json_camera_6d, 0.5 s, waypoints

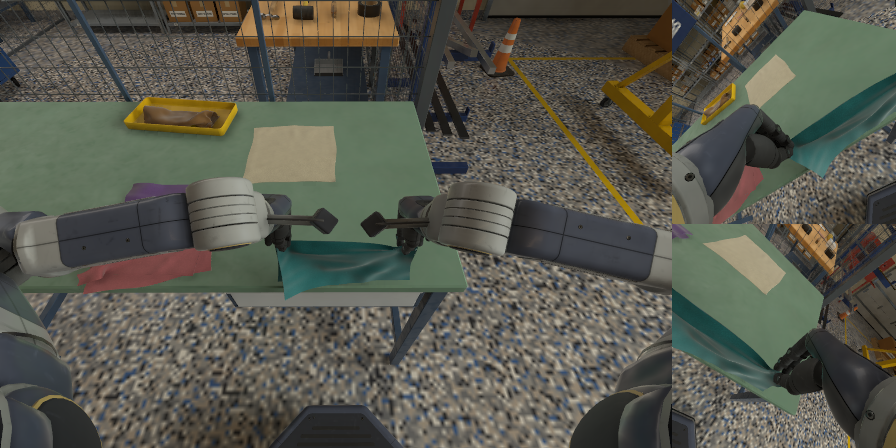R 126 34 548, 0 62 79, -5 -78 62, 0, tips 15 35 125, 22 50 126, 4 51 126, -13 47 122, -27 49 109. L -96 33 542, 0 63 78, -5 78 -63, 0, tips 14 -40 125, 21 -48 125, 4 -50 126, -12 -47 122, -28 -49 109. Base. Head 0 52. Camera 1454, 0 -61 -79
{"right": {"position": [0.126, 0.034, 0.548], "rotation": [-0.999, 0.040, -0.034, -0.053, -0.784, 0.618], "gripper": 0.000, "thumb": [0.015, 0.035, 0.125], "index": [0.022, 0.050, 0.126], "middle": [0.004, 0.051, 0.126], "ring": [-0.013, 0.047, 0.122], "little": [-0.027, 0.049, 0.109]}, "left": {"position": [-0.096, 0.033, 0.542], "rotation": [0.999, 0.039, -0.029, -0.048, 0.777, -0.627], "gripper": 0.000, "thumb": [0.014, -0.040, 0.125], "index": [0.021, -0.048, 0.125], "middle": [0.004, -0.050, 0.126], "ring": [-0.012, -0.047, 0.122], "little": [-0.028, -0.049, 0.109]}, "base": [0.000, 0.000, 0.000], "head": [-0.001, 0.909]}

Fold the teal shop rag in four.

{"right": {"position": [0.126, 0.052, 0.580], "rotation": [-0.998, 0.043, -0.043, -0.061, -0.726, 0.685], "gripper": 0.000, "thumb": [0.016, 0.051, 0.120], "index": [0.020, 0.041, 0.123], "middle": [0.005, 0.047, 0.124], "ring": [-0.013, 0.048, 0.122], "little": [-0.027, 0.049, 0.109]}, "left": {"position": [-0.095, 0.048, 0.575], "rotation": [0.999, 0.036, -0.032, -0.048, 0.719, -0.693], "gripper": 0.000, "thumb": [0.016, -0.052, 0.121], "index": [0.020, -0.042, 0.123], "middle": [0.004, -0.047, 0.124], "ring": [-0.012, -0.047, 0.122], "little": [-0.028, -0.049, 0.109]}, "base": [0.000, 0.000, 0.000], "head": [-0.001, 0.910]}
